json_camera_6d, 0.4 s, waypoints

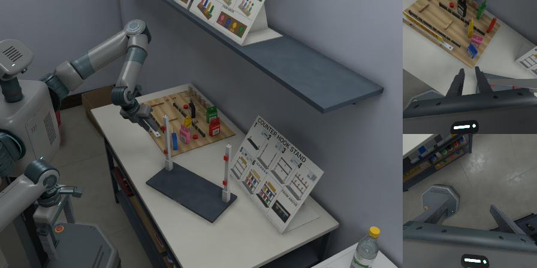R -428 318 1223, 0 80 60, -12 60 -79, 128. L -224 -26 1783, 36 48 81, 91 2 -41, 33. Base. Camera 1999, 0 -80 -60
{"right": {"position": [-0.428, 0.318, 1.223], "rotation": [0.993, 0.072, -0.097, -0.121, 0.596, -0.794], "gripper": 0.128}, "left": {"position": [-0.224, -0.026, 1.783], "rotation": [0.214, -0.880, 0.425, 0.910, 0.021, -0.414], "gripper": 0.033}, "base": [0.000, 0.000, 0.000]}

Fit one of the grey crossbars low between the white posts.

{"right": {"position": [-0.428, 0.318, 1.223], "rotation": [0.993, 0.071, -0.098, -0.121, 0.594, -0.795], "gripper": 0.128}, "left": {"position": [-0.213, -0.073, 1.881], "rotation": [0.004, -0.740, 0.672, 0.961, -0.182, -0.207], "gripper": 0.027}, "base": [0.000, 0.000, 0.000]}
